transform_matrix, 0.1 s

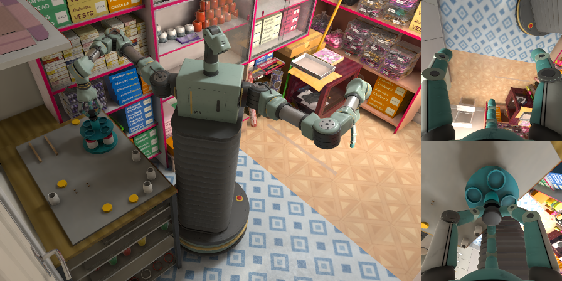R 108 -560 214, 0 0 -100, -86 51 0, 29, tips 0 -22 145, 20 12 145, -20 11 145. L 49 607 245, 0 0 -100, 0 -100 0, 142, tips 0 82 147, 71 -41 147, -71 -41 147. Base. Camera 1243 195 1270, -70 -11 -70, -17 98 3
right matrix: -0.507 -0.862 0.001 0.108 -0.862 0.507 -0.004 -0.560 0.003 -0.003 -1.000 0.214; gripper: 0.029; thumb: 0.000 -0.022 0.145; index: 0.020 0.012 0.145; middle: -0.020 0.011 0.145
left matrix: 1.000 0.000 -0.002 0.049 0.000 -1.000 -0.001 0.607 -0.002 0.001 -1.000 0.245; gripper: 0.142; thumb: 0.000 0.082 0.147; index: 0.071 -0.041 0.147; middle: -0.071 -0.041 0.147
base: 0.000 0.000 0.000

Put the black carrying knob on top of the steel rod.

right matrix: -0.507 -0.862 0.001 0.109 -0.862 0.507 -0.004 -0.560 0.003 -0.003 -1.000 0.211; gripper: 0.015; thumb: 0.000 0.005 0.129; index: -0.013 -0.009 0.120; middle: 0.012 -0.010 0.120
left matrix: 1.000 0.000 -0.002 0.049 0.000 -1.000 -0.002 0.607 -0.002 0.002 -1.000 0.244
